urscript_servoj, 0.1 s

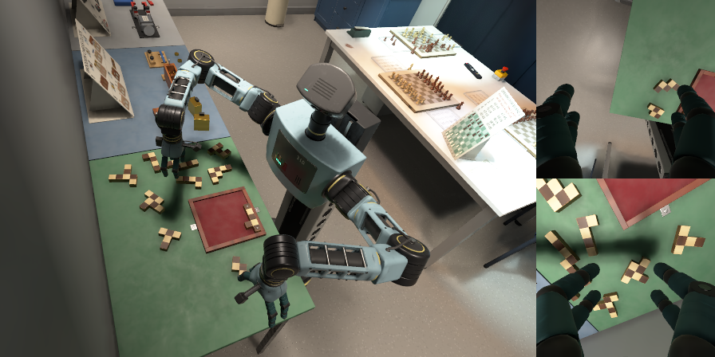R joints 119 62 -109 115 105 -91 2, 424 -248 212, 0 1 -100, 66 75 0, 60, tips 19 -37 131, 19 39 131, -19 39 131, -19 -39 131. L joints 140 55 -123 94 -63 97 -57, 464 303 311, 0 0 -100, 0 -100 0, 112, tips 19 66 131, 19 -66 131, -19 -66 131, -19 66 131. Torso joints 646. Base. Camera 737 450 1101, -49 -42 -76, -79 59 18
servoj([2.0820, 1.0885, -1.9012, 2.0048, 1.8348, -1.5842, 0.0276]) # right
rq_move(118) # right
set_thumb([0.019, -0.037, 0.131]) # right
set_index([0.019, 0.039, 0.131]) # right
set_middle([-0.019, 0.039, 0.131]) # right
set_ring([-0.019, -0.039, 0.131]) # right
servoj([2.4400, 0.9558, -2.1540, 1.6464, -1.0961, 1.7015, -0.9917]) # left
rq_move(0) # left
set_thumb([0.019, 0.066, 0.131]) # left
set_index([0.019, -0.066, 0.131]) # left
set_middle([-0.019, -0.066, 0.131]) # left
set_ring([-0.019, 0.066, 0.131]) # left
set_torso([0.646])
set_base([0.000, 0.000, 0.0000])

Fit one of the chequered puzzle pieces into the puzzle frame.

servoj([2.0216, 1.2775, -1.9747, 2.0063, 1.6969, -1.5467, 0.1803]) # right
rq_move(163) # right
set_thumb([0.019, -0.029, 0.131]) # right
set_index([0.019, 0.027, 0.131]) # right
set_middle([-0.019, 0.027, 0.131]) # right
set_ring([-0.019, -0.027, 0.131]) # right
servoj([2.4399, 0.9550, -2.1543, 1.6465, -1.0968, 1.7015, -0.9915]) # left
set_base([0.000, 0.000, -0.0001])
